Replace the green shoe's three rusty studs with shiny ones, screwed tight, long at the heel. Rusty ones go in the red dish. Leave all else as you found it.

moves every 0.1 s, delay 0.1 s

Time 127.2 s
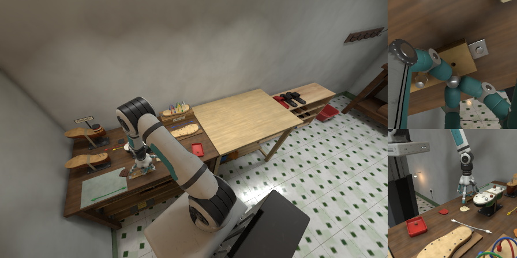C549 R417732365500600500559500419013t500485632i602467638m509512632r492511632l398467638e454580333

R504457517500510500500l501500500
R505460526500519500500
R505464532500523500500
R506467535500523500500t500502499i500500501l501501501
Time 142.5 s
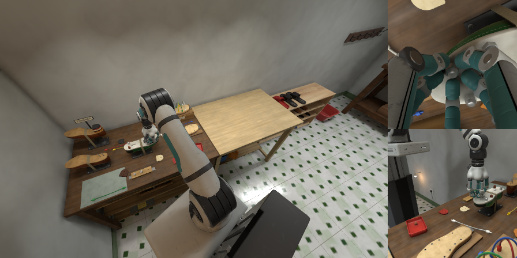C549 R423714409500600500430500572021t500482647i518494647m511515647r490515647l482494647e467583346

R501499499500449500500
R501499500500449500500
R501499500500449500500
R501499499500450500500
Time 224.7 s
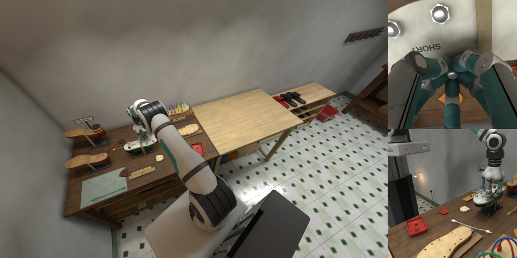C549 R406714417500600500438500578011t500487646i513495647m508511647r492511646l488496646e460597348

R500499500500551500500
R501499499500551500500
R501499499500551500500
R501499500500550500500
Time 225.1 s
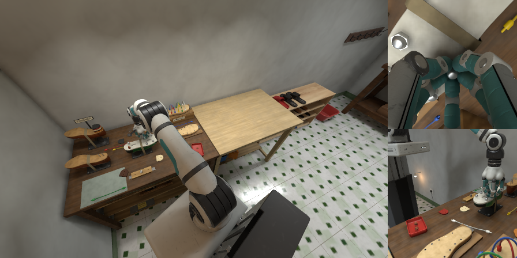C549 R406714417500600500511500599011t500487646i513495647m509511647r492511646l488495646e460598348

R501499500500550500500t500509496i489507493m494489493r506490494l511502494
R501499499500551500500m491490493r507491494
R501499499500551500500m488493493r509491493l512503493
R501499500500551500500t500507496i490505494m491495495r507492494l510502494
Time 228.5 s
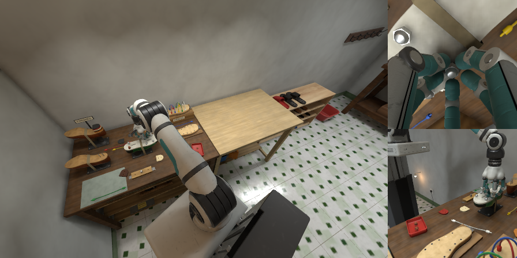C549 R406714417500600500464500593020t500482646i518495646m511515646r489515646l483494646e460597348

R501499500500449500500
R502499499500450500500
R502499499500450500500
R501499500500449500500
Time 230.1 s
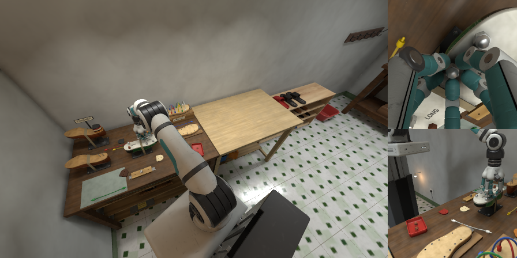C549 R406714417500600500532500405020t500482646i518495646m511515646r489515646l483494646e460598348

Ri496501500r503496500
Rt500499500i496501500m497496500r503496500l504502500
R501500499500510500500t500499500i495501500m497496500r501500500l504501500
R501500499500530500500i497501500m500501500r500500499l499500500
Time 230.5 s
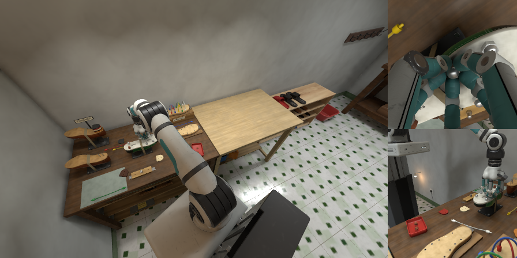C549 R406714417500600500539500408014t500484647i514495647m509512647r491512647l486495647e460598348

R501500499500546500500t500505498i495502497m496496497r503495497l504501497
R501500500500551500500t500509496i491504494m493492494r506490494l510503494
R501500500500551500500t500511495i488505492m491489492r509487492l514504492
R501499499500551500500i488505492
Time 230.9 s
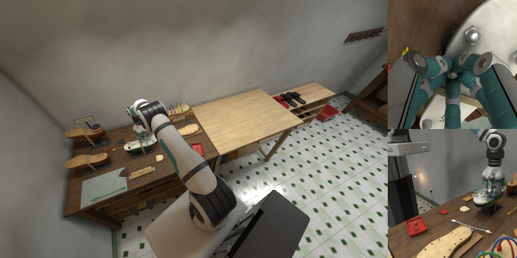C549 R406714417500600500473500404011t500487646i512495646m509510646r492512646l486496646e460598348

R501499499500551500500m491490492
R501499500500550500500r507487492
R501499500500550500500
R501499500500551500500
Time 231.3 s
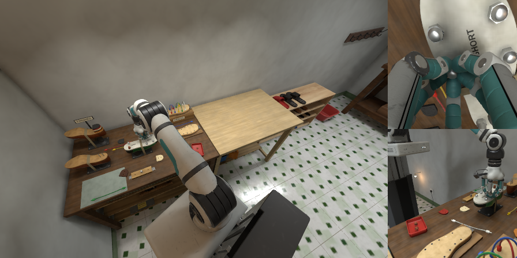C549 R406714417500600500413500450010t500487646i512495646m509510646r493512646l486496646e460598348

R501499500500551500500
R501499499500551500500
R501499499500551500500
R501499500500550500500
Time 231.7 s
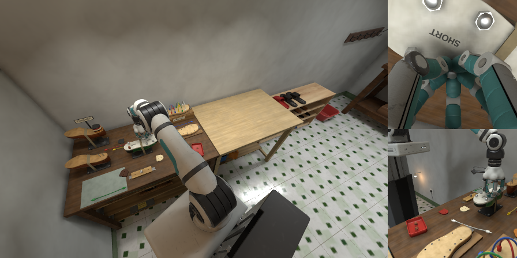C549 R406714417500600500403500526010t500487646i512495646m508510646r493512646l486496646e460598348

R501499500500550500500
R501499500500551500500
R501499500500551500500
R501499499500551501500
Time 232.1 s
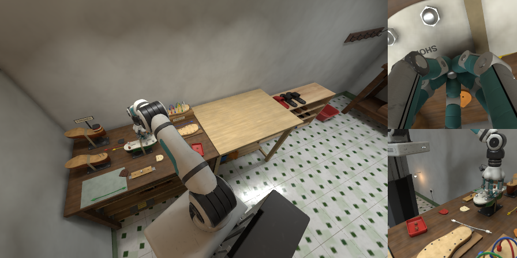C549 R406714417500600500449500586010t500487646i512495646m508510646r493512646l486496646e460598349

R501499499501551501500
R501499500500551500500t500509495i490505494r506486492l512504493
R501499500500550500500
R501499499500550500500
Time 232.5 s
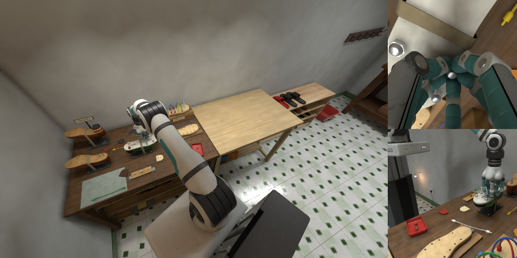C549 R406714417500600500524500597010t500487646i512495646m508510646r493512646l486496646e460598348

R501499499500551500500
R501499499500551500500
R501499499500551500500
R501499499500551500500
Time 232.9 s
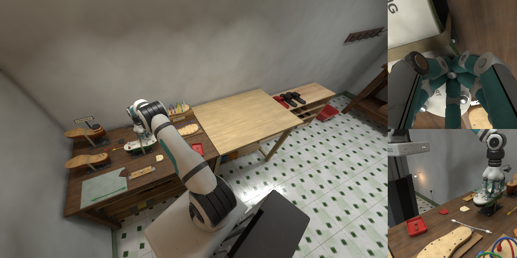C549 R406714417500600500585500552010t500487646i512495646m508510646r493512646l486496646e460598348

R501499499501551500500
R501499499501551500500
R501499499500550501500
R501499499500550501500
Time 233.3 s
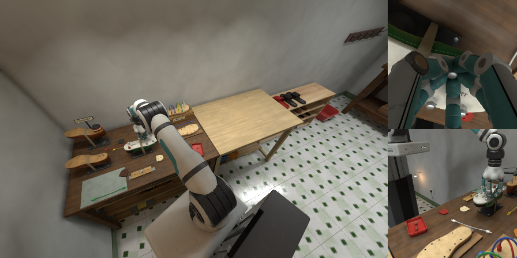C549 R406714417500600500597500477010t500487646i512495646m508510646r493512646l486496646e460598348

R501499499500539500500
R501499499500519500500
hold
hold
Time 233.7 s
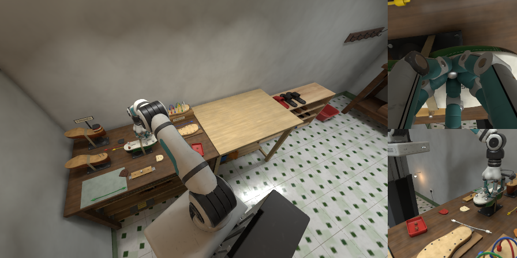C549 R406714417500600500577500436010t500487646i512495646m509510646r493512646l486496646e460598348

Rt500507496i492504496m493493495r504489494l509504495
R500498499500499500500t500502499i497501499m498498499r502496498l503501499
Rt500499500i501500500m500501500r500501500l499500500
R501498500500496500500
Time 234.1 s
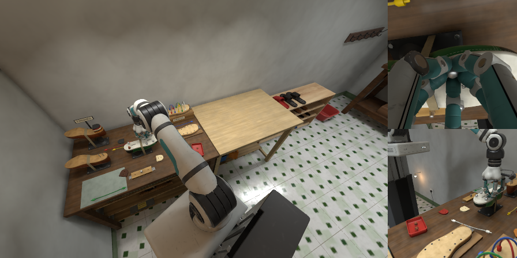C549 R406714417500600500578500437013t500486647i513495647m509511647r493513647l486496646e460598348

R501498500500478500500i501500499m500500499r499500499
R501499499500458500500t500499499m500500499r499500499l499500499
R501499499500450500500t500497500i502499500m502502500r498502500l497499500
R501499499500449500500t500497500i502498500m502502500
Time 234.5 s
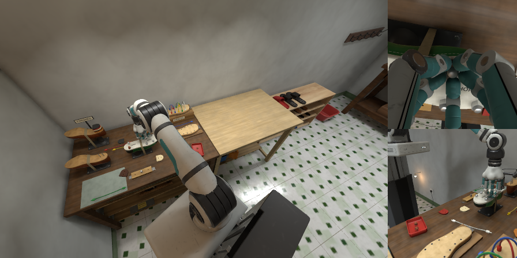C549 R406714417500600500599500485016t500484646i515495646m510512646r492513646l484495646e460598348

R501499500500449500500t500498500l499499500
R501499500500449501500l501500500
R501499500500449501500i501500500l501500500
R502499500500449500500i501501500m500501500r499500500l500500501
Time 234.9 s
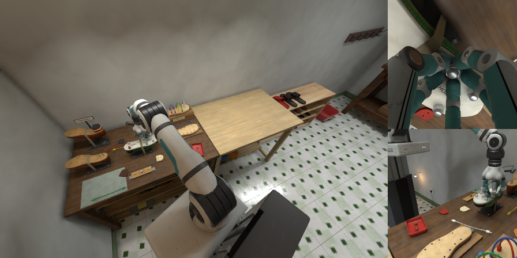C549 R406714417500600500581500559020t500482646i516493646m511514646r490515647l483495646e460598348

R502499500500449500500
R501499499500449500500
R501499499500449500500
R501499500500449500500
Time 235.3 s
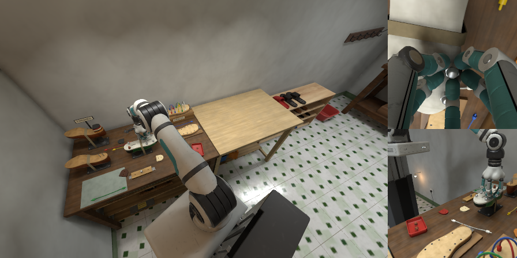C549 R406714417500600500515500599020t500482646i517494646m511514646r490515647l483495647e460598348

R501499500500449500500
R501499499500449500500
R501499499500449500500
R501498500500449500500l499500500
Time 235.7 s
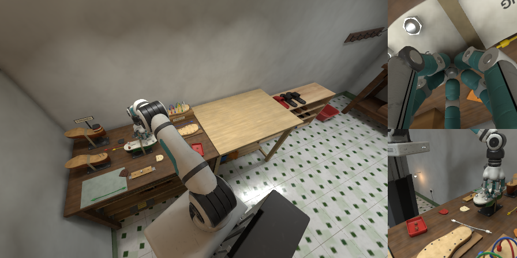C549 R406714417500600500441500581020t500482646i517494646m511514646r490515647l483495647e460598348

R501499500500449500500
R501499500500449500500
R501499499500449500500
R501499499500456500500t500502500i498501500m498499500r501498500l503501500
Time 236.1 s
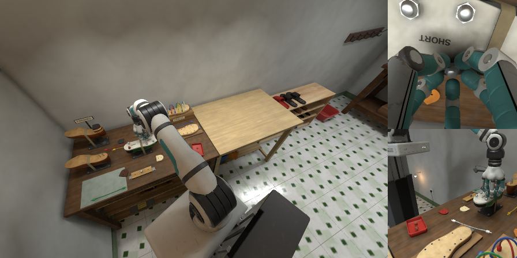C549 R406714417500600500401500515020t500482646i517494646m511514646r490515647l482495647e460598348

R501500499500476500500t500504500i496502500m497497500r503496500l505501500
R502502500t500504500r503496500l506501500
R502503500t500504500i496502500m497496500r503495500l506502500
R501504499500507500500t500499500i500499500m499500500r502497500l503501500
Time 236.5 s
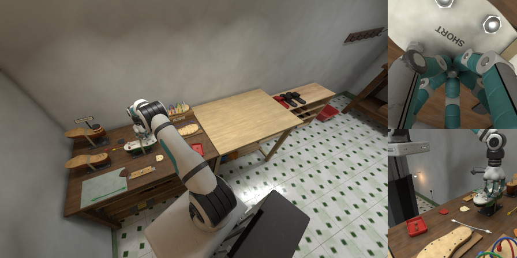C549 R406714418500600500400500494014t500485647i515495647m509513647r492512647l487496647e460598349

R501504499500527500500t500503498i494502497m496495497r503495497l505502497
R501504499499544500500t500508496i488504493m493491493r506491493l510503493
R502504498499551500500t500511494i484507490m491487491r508488490l514503491
R501503498500552500500i486508491m492489492l514502491
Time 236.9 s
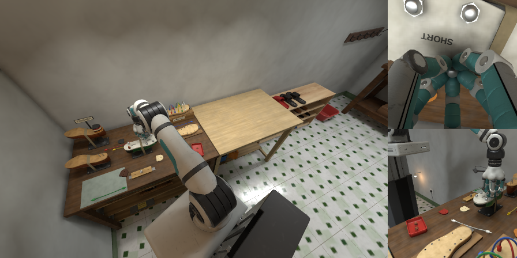C549 R406714418500600500412500548010t500486646i514494646m508511646r493510646l488497646e459599349

R501503498500552500500
R501503498500553501500m494489493r507489493
R501503499500553501500i487508492l514501492
R500503499500552500500
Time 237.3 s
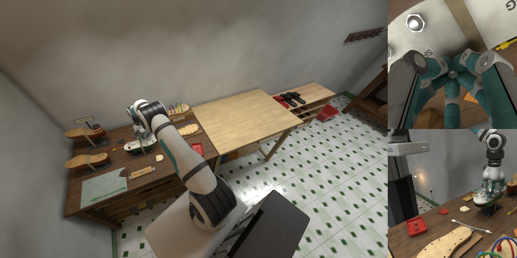C549 R406714418500600500472500596010t500487646i514494646m507511646r493510646l488497646e459598349

R500503499500552500500
R500503499500552500500i487508492m495488492
R500503499500552500500
R500503499500553500500
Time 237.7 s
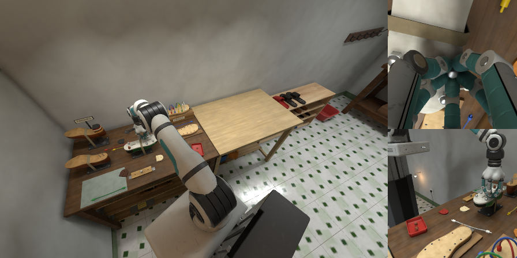C549 R406714418500600500547500588010t500487646i514494646m507511645r493510646l488497646e459599349

R500503499500553500500
R500503500500552500500i487509492l514499492
R500503500500552500500
R500503500501553500500i488510492m492490493r503486492l515494492
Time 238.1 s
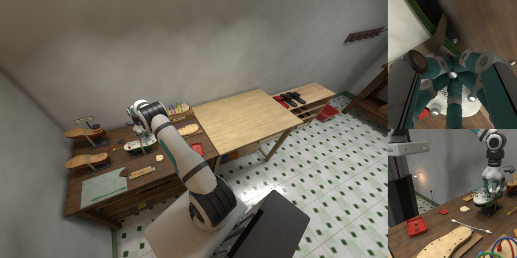C549 R406714418500600500596500529010t500487646i512495645m510508645r496512646l487501645e459599349

R500503499501553500500m491492494l517491492
R500503499500553501500i490511492m490494494r500485492l517489492
R500502500500553501500i490513493m488496495r498484493
R501503500500543500500i491514493m486497494r495482493
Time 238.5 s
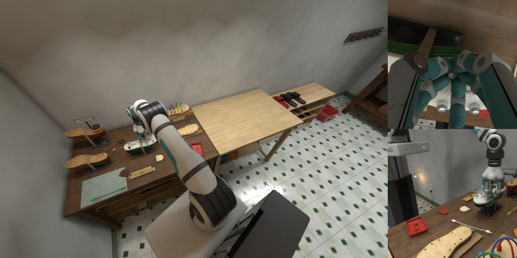C549 R406714418500600500588500453010t500488645i510494644m512505644r501514644l488497646e459598349

R502504499500522500500t501507497i495512496m487500496r493483495l514494494
R501506498500507500500t500503499i496502497m493497497r499490496l507505496
Rt500504498i495502497m495495497r501490496l509506495
Rt500505497i493503496m494494496r503489495l510506494
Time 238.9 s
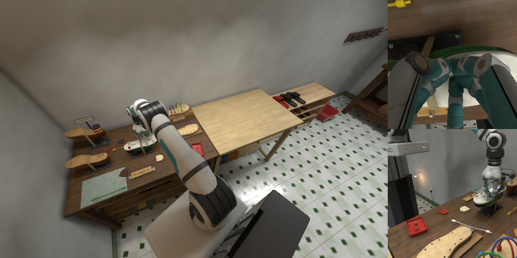C549 R406713418500600501578501437007t500489645i509496644m508508644r497512645l490495645e459598349

Rt500503498i496502497m496496497r501493497l506503497
R501505498t500501500i499501500m499500500r500499500l501500500
R501504498t500499500i500501500m500501500r499500500l499499500
R501503498499500500500t500499500i501500500r499501500
R501502498499490500500m499501499l498499500
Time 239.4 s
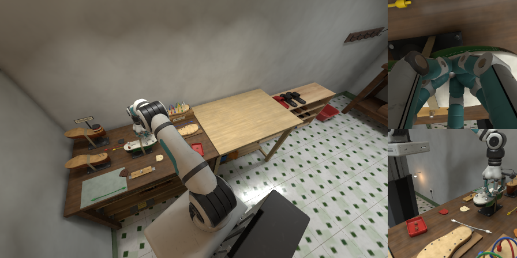C549 R406713418500600500578500437010t500487645i511495645m509509645r496514645l488494646e460598349

R502500498500470500500t500497500i502500500m500503500r498501500l497499500
R502500498500455500500i502500500m501503500r498501500l497499500
R501500499500449500500i502500500m501503500l497499500
R501500499500449500500l499499500
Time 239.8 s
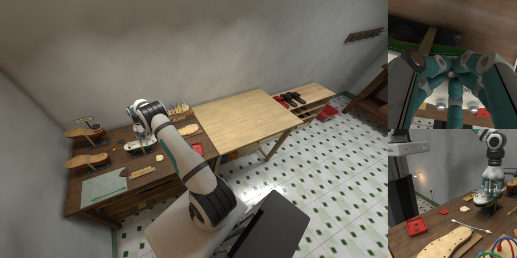C549 R406714417500600500600500493015t500485645i513496645m510512645r494515645l485493646e460598348

R501500499500449500500
R501499500500449500500m499499500
R502499500500449501500
R502499499500452501500l500501500
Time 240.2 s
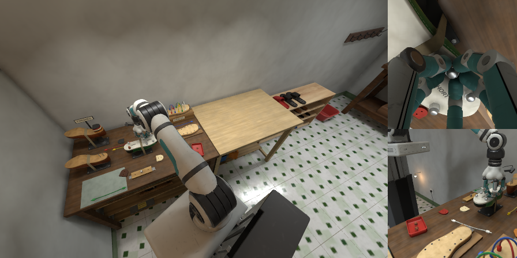C549 R406714417500600500576500565015t500484645i514495645m510512645r494515645l485493646e460598348

R501499500500471500500r499500500
R501499500500490500500t500499501i503499501m501502502r496498501l499502501
R501500499500499500500t500503501m499499502r498495501l502502501
R501501499l503502501
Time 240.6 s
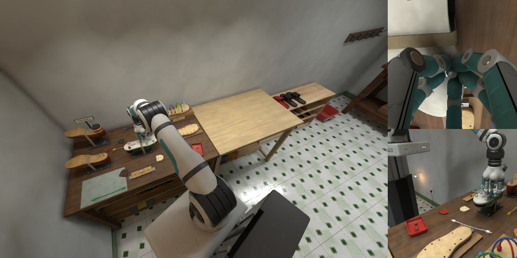C549 R406714417500600500556500583016t500484646i516495646m510513646r491513646l484494646e460598348

R501502500t500504500m497497500r502496500l504502500
R501504499500504500500t500499500m500501500r500501500l505502500
R501504499500523500500t500504498i497501498m497496497r503496497l504502497
R501504499500542500500t500508495i490503495m493491493r506490493l510503493
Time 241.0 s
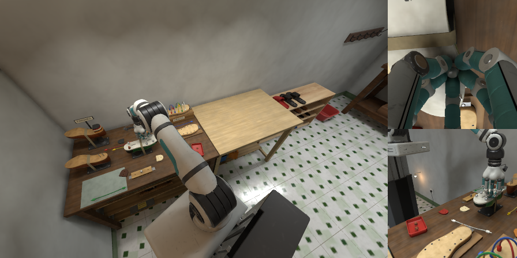C549 R406714418500600500568500573014t500486647i517495646m510512647r492512647l487497647e459598349

R501504500500550500500t500512493i485505491m488486489r510485490l515503490
R501503500500552501500i487504493m487487490l515501491
R501503500500552501500i489505494r506486491l515499492
R501503500500552500500t500511494i493505496m486491492r504485492l516495492
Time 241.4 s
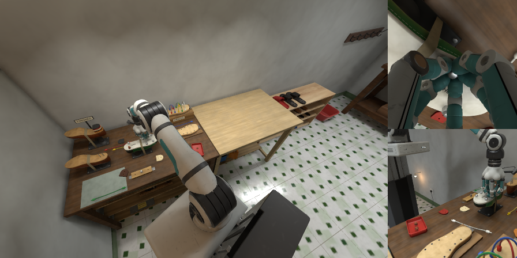C549 R406714417500600500600500506009t500487646i510494643m511506645r497512645l487502645e460598349

R501503500500553500500m485495493r502484492l517492492
R501503499500552500500i496508497m484497493r500483492l518489492
R501503499500539500500t500510495i497509497m484499494r496481493l516492493
R501505499500518500500t500505498i497503498m490497496r499489496l508501496
